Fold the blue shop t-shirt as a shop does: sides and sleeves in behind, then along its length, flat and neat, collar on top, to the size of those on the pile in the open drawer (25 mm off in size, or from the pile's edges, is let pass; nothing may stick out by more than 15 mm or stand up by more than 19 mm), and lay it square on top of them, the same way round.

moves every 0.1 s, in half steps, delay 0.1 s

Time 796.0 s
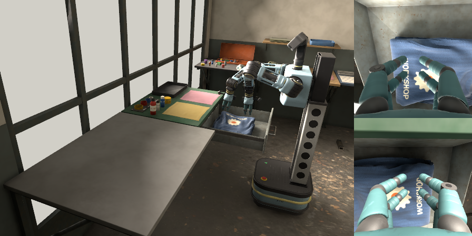C524 R601698751492598517539487591024t519480631i519520631m481520631r481480631e659625791 L641698734511599510464513408023t518520631i519480631m481480631r481520631e619601667

hold
hold
hold
hold
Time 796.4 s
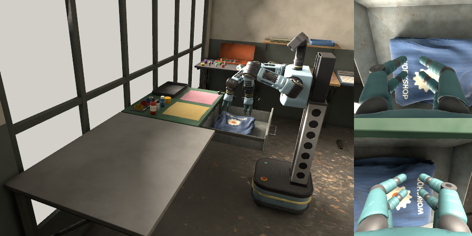C524 R601698750492598518539487591024t519480631i519520631m481520631r481480631e659625791 L641698734511599510464514408023t518520631i519480631m481480631r481520631e619601667

hold
hold
R502500501500506500500t500502499i500497499m500496499r500503499 L503500499t500503500i500497500m500497500r500502500
R502500501498512499500t500506498i500490497m500489497r500509497 L504502501499500502500t500506500i500494500m500494500r500505500
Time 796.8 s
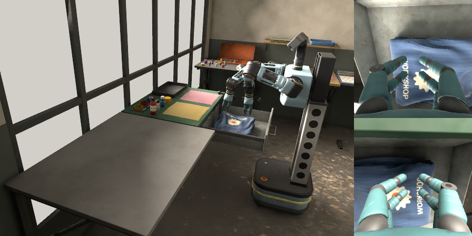C524 R601698750492598518539487591024t519480631i519520631m481520631r481480631e659625791 L641698734511599510464514408024t518520631i519480631m481480631r481520631e619601667

R502502504498520499500t500502499i500496499m500495498r500504499
R502502504497524501500t500506499i500491498m500491497r500509498 L506504502t500505500i500495500m500495500r500505500
R502502504497526501500t500498502i500504502m500505502r500496502 L505504503499500502500t500504500i500496500m500496500r500504500
R502502504496528499500m500506502 L506504502
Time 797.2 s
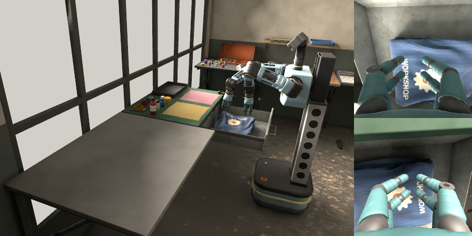C524 R601698751495598517548488587010t519485630i519512629m481511629r481488629e659626791 L641699734511599510464513408036t518526631i519474631m481474631r481526631e619601668

R502502504496530499500t500497501 L506504502498500503500
R503504507496534499500 L506506502
R503504507496536499500 L508506503498500503500
R503504507496538499500 L508506503498500503500
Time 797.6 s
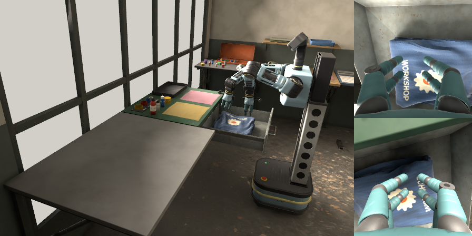C524 R601699752498599515562489578019t519482631i519517631m481517631r481482631e660627791 L642700734509599509463511408040t518528631i519472631m481472631r481528631e620601670

R503504507496540499500 L508506503498500503500
R503504507496540499500 L508506503498500503500
R503504507494542501500 L508506503498500503500
R502504508494544501500 L508506503498500503500
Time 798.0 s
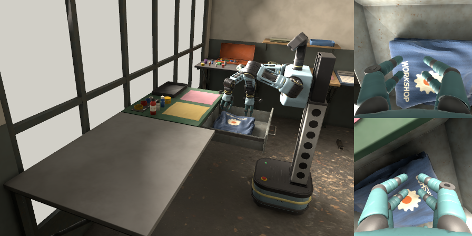C524 R601700753501599513577491563019t519482631i519518631m481518631r481482631e660628792 L643701735508599507463510408040t518528631i519472631m481472631r481528631e620601672

R503504509494544501500 L508508503498500503500
R503504509494544501500 L509508504498502503500
R504504508496544502500 L509508504495502504500
R503504507496546502500 L509506504
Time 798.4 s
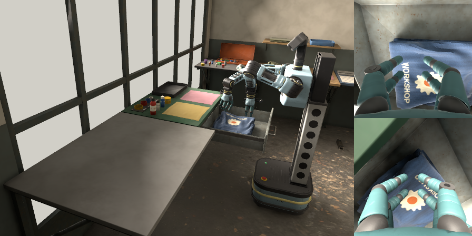C524 R602701754503600509590493543019t519482631i519518631m481518631r481482631e661629793 L644702735506600506463508408040t518528631i519472631m481472631r481528631e621601675

R503506507496546502500 L508506503498500503500
R503506507495546504500 L508506503498500503500
R504506508495544504500 L508508503498500503500
R504504508495542504500 L508508503498500503500
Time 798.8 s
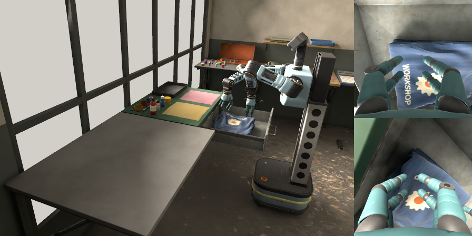C524 R602702755504600506598495519019t519482631i519518631m481518631r481482631e662630795 L645703736504600504462505408040t518528631i519472631m481472631r481528631e622602677

R504504508496540502500 L508508503498500503500
R503504507496540502500 L508506503498500503500
R503504507498540503500 L508506503498500503500
R503504507498538503500 L508506503498500503500
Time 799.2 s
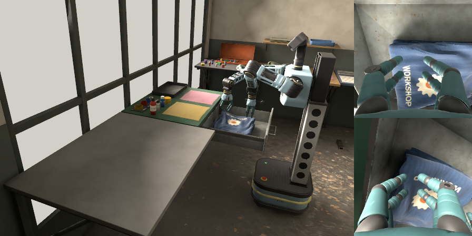C524 R602703757503600503600497497019t519482631i519518631m481518631r481482631e663631797 L646705737503600502462503407040t518528631i519472631m481472631r481528631e623602680

R503502507498534503500 L506506502498500503500
R502502504498532503500 L506506502
R502502504498530503500 L506504502498500503500
R502502504498528503500 L506504502
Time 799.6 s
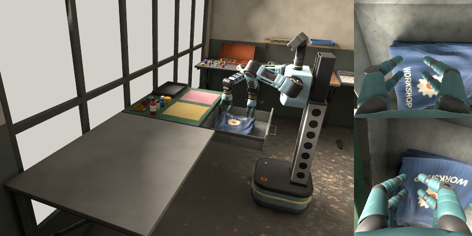C524 R602703758502600501597499478019t519482631i519518631m481518631r481482631e664631798 L647706737501600501462502407040t518528631i519472631m481472631r481528631e624603682

R502502504498526503500
R503502502498522503500 L504504501499500502500
hold
R503500499500508500500
